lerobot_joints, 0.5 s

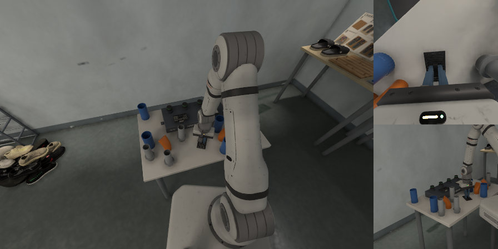R joints -13 38 127 -1 15 -157, 456 90 18, 0 -1 -100, 16 99 -1, 11. Torso joints 448. Base. Camera -1 155 753, 62 4 -79, 6 -100 0
{"j1.pos": -12.9, "j2.pos": 38.2, "j3.pos": 127.3, "j4.pos": -1.3, "j5.pos": 14.8, "j6.pos": -156.7, "grip.pos": 10, "t1.pos": 448.4, "forward.pos": 0.0, "left.pos": 0.0, "turn_left.pos": 0.0}

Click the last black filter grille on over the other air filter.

{"j1.pos": -13.0, "j2.pos": 33.7, "j3.pos": 127.8, "j4.pos": -1.1, "j5.pos": 18.7, "j6.pos": -156.9, "grip.pos": 0, "t1.pos": 448.4, "forward.pos": 0.1, "left.pos": 0.0, "turn_left.pos": 0.0}
